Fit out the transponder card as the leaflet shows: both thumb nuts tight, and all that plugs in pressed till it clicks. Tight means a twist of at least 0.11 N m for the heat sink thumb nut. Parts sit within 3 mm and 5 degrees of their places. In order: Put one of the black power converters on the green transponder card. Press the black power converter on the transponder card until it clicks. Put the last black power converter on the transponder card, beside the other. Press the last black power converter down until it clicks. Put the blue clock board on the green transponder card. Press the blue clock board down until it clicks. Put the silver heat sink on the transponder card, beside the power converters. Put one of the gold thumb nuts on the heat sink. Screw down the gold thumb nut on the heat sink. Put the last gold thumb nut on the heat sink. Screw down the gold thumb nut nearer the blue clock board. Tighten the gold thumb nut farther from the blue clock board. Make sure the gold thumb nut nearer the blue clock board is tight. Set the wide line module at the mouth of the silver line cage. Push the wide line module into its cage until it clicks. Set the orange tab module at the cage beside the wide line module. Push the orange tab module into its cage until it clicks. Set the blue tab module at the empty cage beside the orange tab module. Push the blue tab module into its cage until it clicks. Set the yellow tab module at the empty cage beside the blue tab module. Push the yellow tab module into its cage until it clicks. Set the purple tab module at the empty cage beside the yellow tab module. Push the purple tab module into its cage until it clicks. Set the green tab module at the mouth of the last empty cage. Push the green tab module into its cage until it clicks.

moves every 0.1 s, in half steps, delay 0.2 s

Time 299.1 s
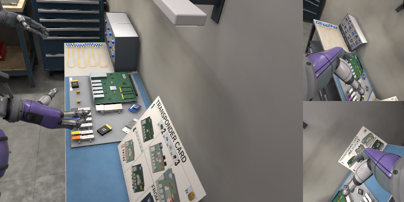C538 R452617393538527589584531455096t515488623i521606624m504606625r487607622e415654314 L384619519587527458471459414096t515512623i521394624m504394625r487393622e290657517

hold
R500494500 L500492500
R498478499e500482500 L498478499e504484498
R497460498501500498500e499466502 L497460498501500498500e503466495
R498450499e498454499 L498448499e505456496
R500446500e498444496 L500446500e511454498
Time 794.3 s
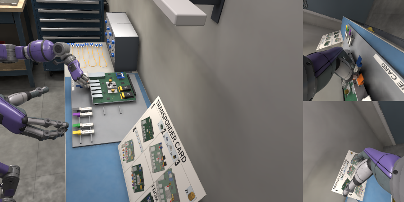C538 R451600366572527564557530424096t515488623i521606624m504606625r487607622e383637311 L435691524561577518473499596010t516471624i516436626m507455564r490458557e331665540

L501474498t501498500m500501503r500501502
L500486500i499499500m500501505r500501505
L500494500t500498500m500500505r500501505
Lm499500505r500501505
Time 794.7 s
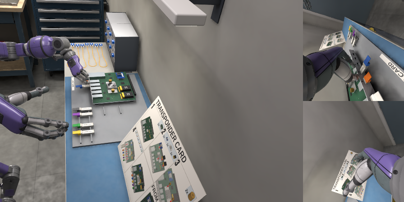C538 R451600366572527564557530424096t515488623i521606624m504606625r487607622e383637311 L435684524561577518473499596012t516473625i516436626m507456566r490458559e331663542

Lm499500505r500501504
Lm500500502
Lt500504501i500494501m500500504
Lt499516502i500481502m499499520
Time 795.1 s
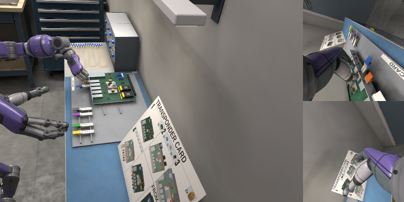C538 R451600366572527564557530424096t515488623i521606624m504606625r487607622e383637311 L435684524561577518473499596011t515471625i515435626m506457573r490460565e331663542

Lt499530501i502470501m497472545
Lt500535498i506470498m499449547
Lt501526496i506478496m499448530
Li506489497m502464507
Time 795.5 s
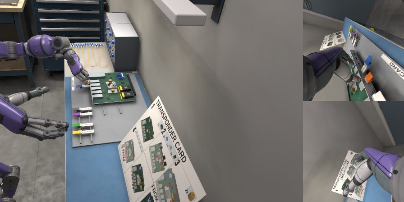C538 R451600366572527564557530424096t515488623i521606624m504606625r487607622e383637311 L435684524561577518473499596050t514493627i516410628m505446608r490460565e331663542

Lm502480500
hold
hold
Lm500499500
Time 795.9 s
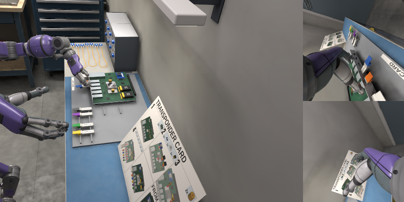C538 R451600366572527564557530424096t515488623i521606624m504606625r487607622e383637311 L435684524561577518473499596096t516512623i523397625m506396625r490460565e331663542

hold
hold
L500498500497486505500t500493502i501503501m500504500
L500496497493472510500i501504501m500505500
L498496496488456516500i500504500
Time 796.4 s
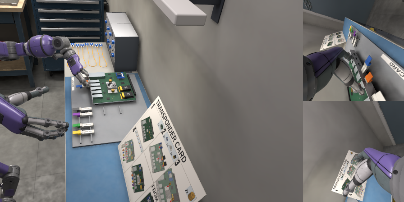C538 R451600366572527564557530424096t515488623i521606624m504606625r487607622e383637311 L435684524559579519469500595096t516511623i523397625m506394625r490460565e331663542

L496496495485444521500i500501499m500504500
L496496495481440521500
L498498496478438517500i500496498e518518488
L497500498475438514500t500495501i500494499m500502500
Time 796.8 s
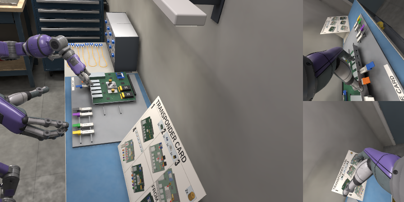C538 R451600366572527564557530424096t515488623i521606624m504606625r487607622e383637311 L433683523538588529436502577088t516505625i523405627m506400625r490460565e333663542

L494500498475438511500t500479502i500502500m500510500r500500498
L496498499474438509500t499501500i500497499m501500500r500500501
L496500499474438506500t500499500m500501500r500500501
L493500500472438502500t500512498m500495500
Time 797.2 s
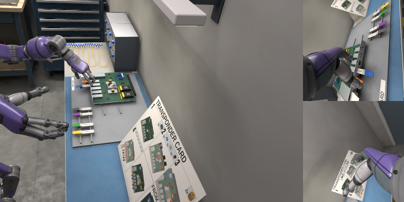C538 R451600366572527564557530424096t515488623i521606624m504606625r487607622e383636311 L432683523516596525408506539074t515494627i523404627m506406626r490460565e337668538

L493500500473444500500i500499499
L494502501477450498500
L494504501481454496500
L494508501483462496500
